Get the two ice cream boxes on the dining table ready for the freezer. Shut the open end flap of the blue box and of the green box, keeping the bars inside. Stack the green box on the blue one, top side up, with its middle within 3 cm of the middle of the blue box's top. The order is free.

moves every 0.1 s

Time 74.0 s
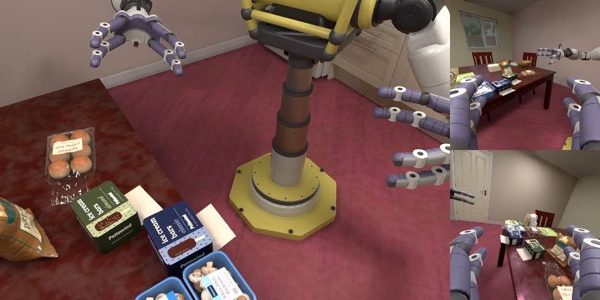C542 R439618482519507402405475480202t529383735i529616735m471616735r471384735e387627676 L591624403402509518518501598202t529617735i529383734m471383734r471617734e708697466

Lt500499500i500501500m500501500r500499500
L493502501500499499500t500488500i500512500m500512500r500488500
L481507503500497497500i500512500m500512500r500488500
L468512506501494494500t500489500i500511500m500511500r500489500
L458515508501492492500t500494500i500510500m500510500r500490500
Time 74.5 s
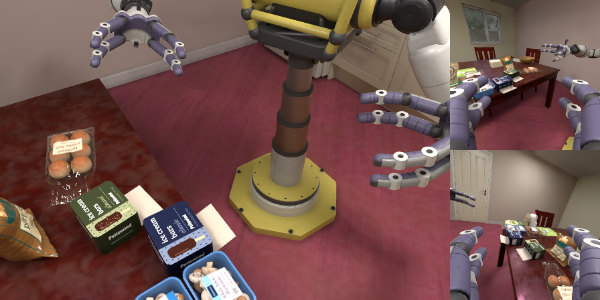C542 R439618482519507402405475480202t529383735i529616735m471616735r471384735e387628676 L580628404402515513513498599182t529604735i529396735m471396735r471604735e708697466

L453517509501491491500t500495500i500504500m500504500r500496500
L451518509501490491500t500495500i500504500m500504500r500496500
L451519509500490491500t500503500i500503500m500503500r500497500
L452518509500491491500t500495502i500517502m500517502r500483502
L452518509501491492500t500498500i500502500m500502500r500498500e491488473
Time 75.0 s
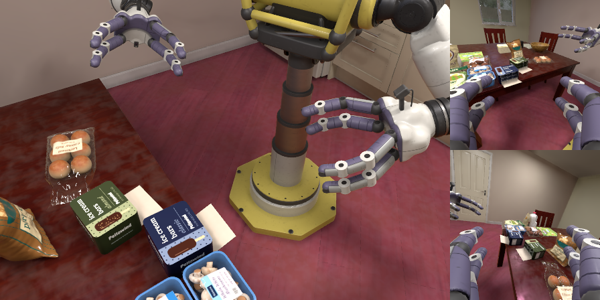C542 R439618482519507402405475480202t529383735i529616735m471616735r471384735e387628676 L553639408406533497495496600164t529599736i529409736m471409736r471591736e710690457

L451518509501491492500i500503500m500503500r500497500e480492468
L452517509500491492500t500499499i500493499m500493499r500507499e469495466
L454517509500492492500t500500499i500496499m500496499r500504499e459499466
L454516509501492492500e449503468
L453517509501492492500e439505470
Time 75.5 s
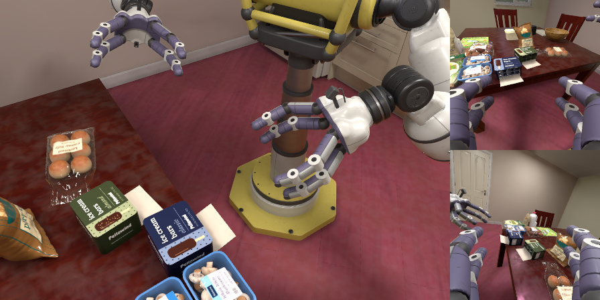C542 R439618482519507402405475480202t529383735i529616735m471616735r471384735e387628675 L527650412414547482477496597167t529597735i529404735m471404735r471596735e691688439

L452517509501493491500e430506473
L451518509501492491500e424506478
L452516508501492491500e426503483
L460513508501494493500e438500489
L471509506501496494500e454499493
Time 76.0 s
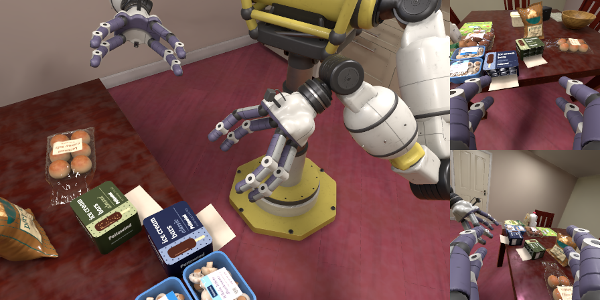C542 R439618482519507402405475480202t529383735i529616735m471616735r471384735e387628676 L504659415425560471463500593167t529597734i529404735m471404735r471596735e653691429

L482507503501498496500
L491503502
hold
L500500500500500500500
hold
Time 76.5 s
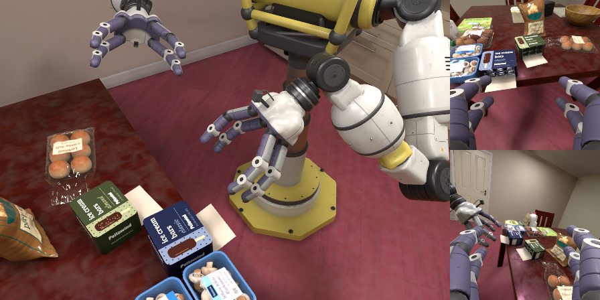C542 R438618482519507402405475480202t529383735i529616735m471616735r471384735e387627676 L500660416427562470462500592167t529597734i529404735m471404735r471596735e645690428

hold
L495513497
L490526493
L486535491
L486535490e508514516
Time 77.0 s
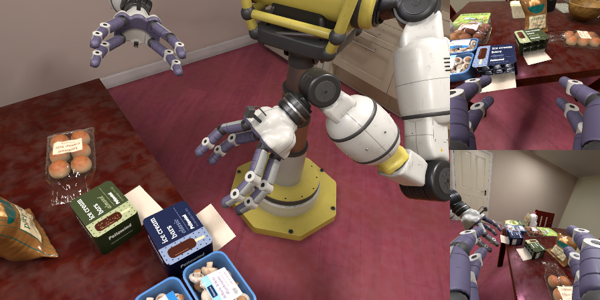C542 R439618482519507402405475480202t529383735i529616735m471616735r471384735e387627676 L495672413428562470462500592167t529597734i529404735m471404735r471596735e647693430

L485531491
L485523490
L485511490
L485499491
L490487494
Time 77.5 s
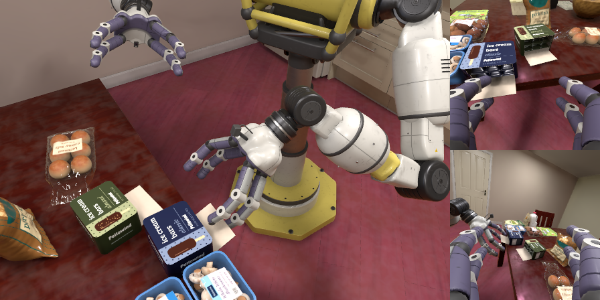C542 R439618482519507402405475480202t529383735i529616735m471616735r471384735e387627676 L487678408428562470462500592167t529597734i529404735m471404735r471596735e645695433

L495480497
L495477496e484493492
L491479494
L486484491
L483489490
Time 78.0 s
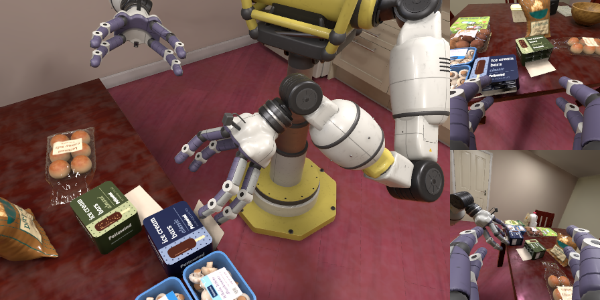C542 R439618482519507402405475480202t529383735i529616735m471616735r471384735e387628676 L482668404428562470462500592167t529597734i529404735m471404735r471596735e635690428

L485495490
L487498492
L491500495
L494500496
L497500498
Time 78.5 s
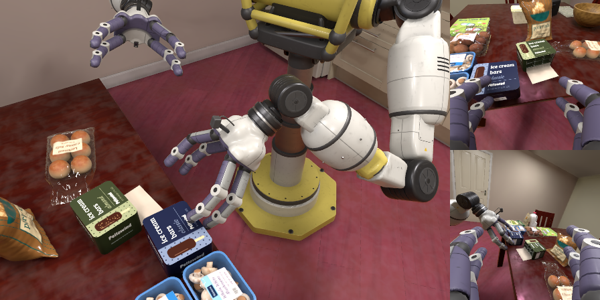C542 R439618482519507402405475480202t529383735i529616735m471616735r471384735e387627676 L477667401428562470462500592167t529597734i529404735m471404735r471596735e630688426

hold
L500500500
hold
L501498500
L502489501501499499500e491497498
L502479503502497498500
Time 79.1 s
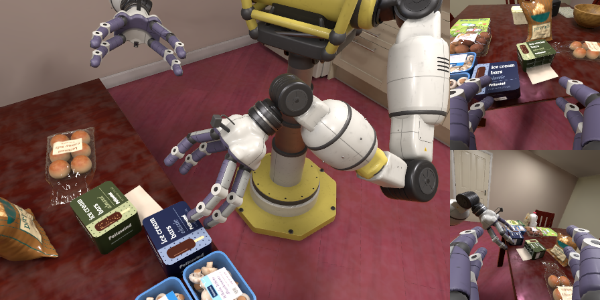C542 R439618482519507402405475480202t529383735i529616735m471616735r471384735e387627676 L477665401428562470461500592167t529597734i529404735m471404735r471596735e629688426

L496474503503495495500
L486475501503494493500
L471483497504494492500e444472492
L458492494505493492500e445465490
L451499493505492493500e455451481
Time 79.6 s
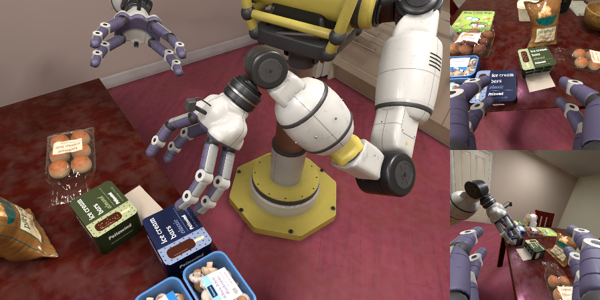C542 R439618482519507402405475480202t529383735i529616735m471616735r471384735e387628676 L466656400439572468452498587167t529597734i529404735m471404735r471596735e605674421

L450500492504492493500e463440476
L451501492504493493500e465436479
L451501490504494494500e461444490
L451501489504494495500
L452501491504494496500
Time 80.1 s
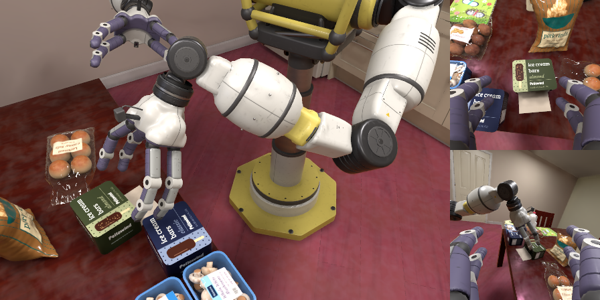C542 R439618482519507402405475480202t529383735i529616735m471616735r471384735e387628676 L439657395456583466438500579167t529597734i529404735m471404735r471596735e580643415

L459500493503495497500e461464512
L467500495502496498500e473466508
L480499496500497500500
L490501498499499501500
L496501498
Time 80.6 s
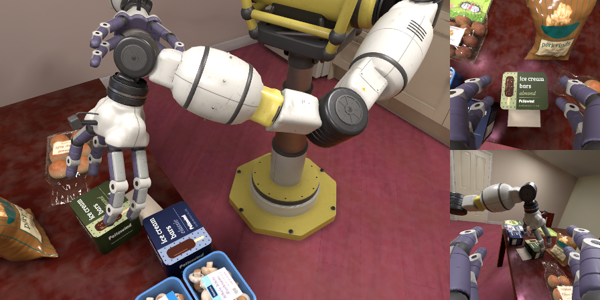C542 R438618482519507402405475480202t529383735i529616735m471616735r471384735e387628676 L425658393464587467433501574167t529597734i529404735m471404735r471596735e564628421

L499500499
hold
hold
L497511497
L495521495
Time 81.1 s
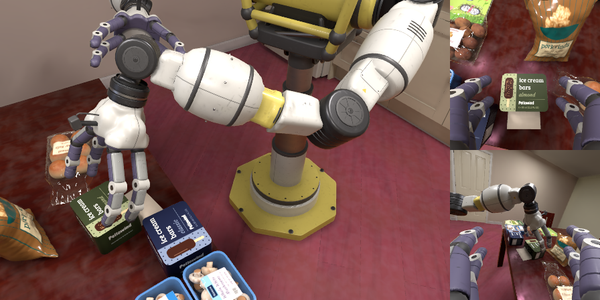C542 R439618482519507402405475480202t529383735i529616735m471616735r471384735e387627676 L424659392463586466433500574167t529597734i529404735m471404735r471596735e565629421

L493532493
L492534493t500491500i500506500m500506500r500494500
L494528495t500485500i500512500m500512500r500488500e499514505
L496518497t500487500i500512500m500512500r500488500
L498508498500500501500i500512500m500512500r500488500
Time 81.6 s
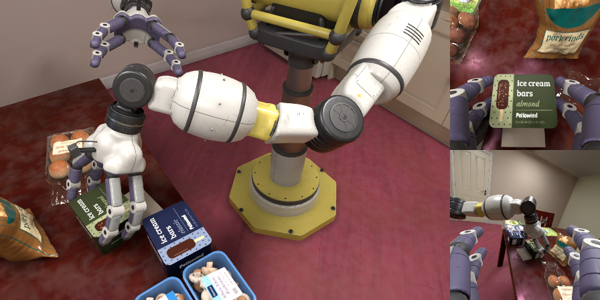C542 R439618482519507402405475480202t529383735i529616735m471616735r471384735e387627676 L420674389463587466433500574145t529584734i529413734m471413734r471586735e564635424

Lt500498500i500499500m500499500r500495500
Lt500509500i500501500m500501500r500499500
Lt500504501i500506501m500506501r500494501
L501501500t500500501i500513501m500513501r500488501
Lt500492501i500517501m500517501r500484501
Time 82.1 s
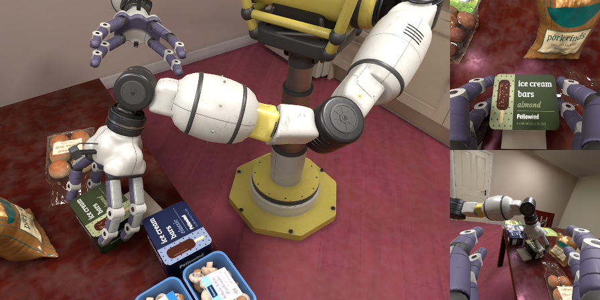C542 R439618482519507402405475480202t529383735i529616735m471616735r471384735e387627676 L420675389463586466433500574146t529588735i529417735m471417735r471583735e565635423

hold
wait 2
Li500511500m500511500
hold
hold
L499498500
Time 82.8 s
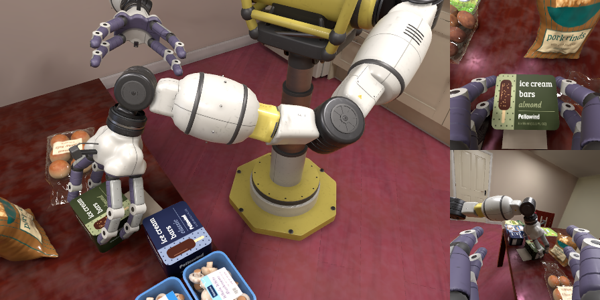C542 R439618482519507402405475480202t529383735i529616735m471616735r471384735e387627676 L420675389463586467433500574137t529584735i529421735m471421735r471583735e565636423

L499492500
L500480500
L501464500
L500454500e492476499
L500455501
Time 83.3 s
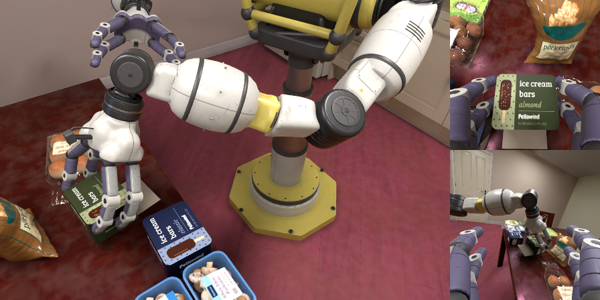C542 R439618482519507402405475480202t529383735i529616735m471616735r471384735e387627676 L420661389462586466433500574136t529584736i529422735m471421735r471582735e563629422

L500463501
L500474500
L499485500
hold
L500498500
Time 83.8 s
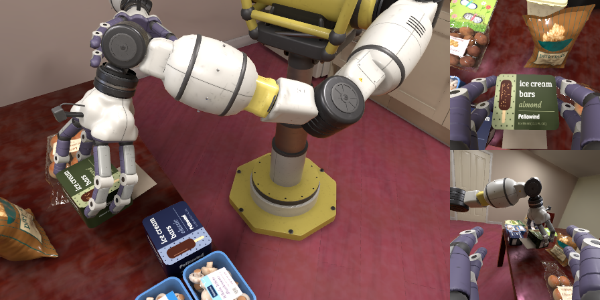C542 R439618482519507402405475480202t529383735i529616735m471616735r471384735e387628676 L420650389463587467433500574136t529584736i529422735m471421735r471582735e561621422

hold
hold
L511500496500501500500
L524500491500502500500
L537501485500504500500e533516479
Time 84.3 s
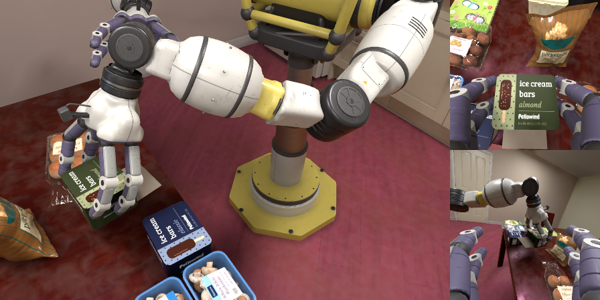C542 R438618482519507402405475479202t529383735i529616735m471616735r471384735e387627676 L425649387462586466434500575136t529584736i529422735m471421735r471582735e565623419

L545502482501505500500e540518476
L548502481502505499500e543517477
L549502481502505499500
L547501481501505499500
L547502481501504498500
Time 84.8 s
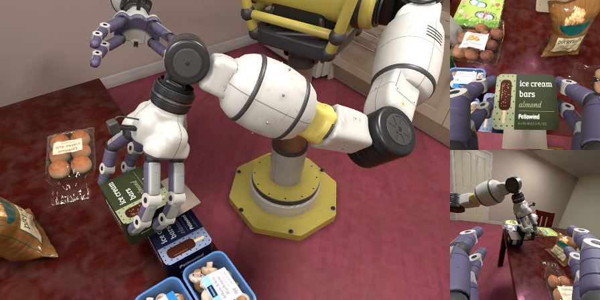C542 R439618482520507402405475479202t529383735i529616735m471616735r471384735e386627676 L450650378458585469442500581136t529584736i529422735m471421735r471582735e590632406

L546502482502504498500e539507486
L543504483502504498500e537509489
L530508488e526509494
L515512494501501499500
L504512499
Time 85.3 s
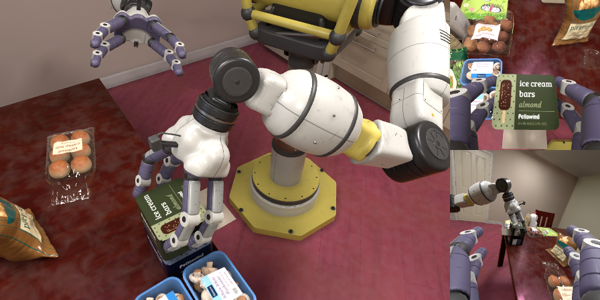C542 R439618482519507402405475479202t529383735i529616735m471616735r471384735e386627676 L468654371456586473447499585136t529584736i529422735m471421735r471582735e608638401

L502509499
L501505500
hold
L501500500500500499500
hold
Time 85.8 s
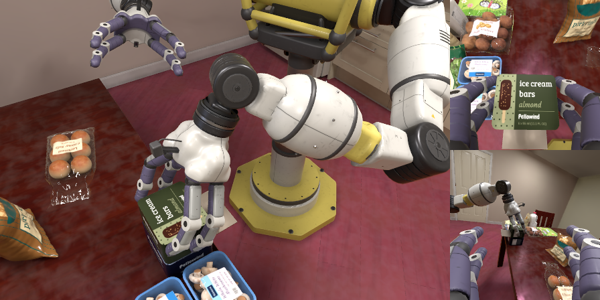C542 R439618482519507402405475480202t529383735i529616735m471616735r471384735e386628676 L468656370457586473446500584136t529584736i529422735m471421735r471582735e608639402

L500501500t500499500i500507500m500507500r500488500
Li500502500m500502500r500496500
L500500500t500501500i500499500m500499500r500501500
Lt500503500i500497500m500497500r500503500
L501499501t500505500i500495500m500495500r500505500
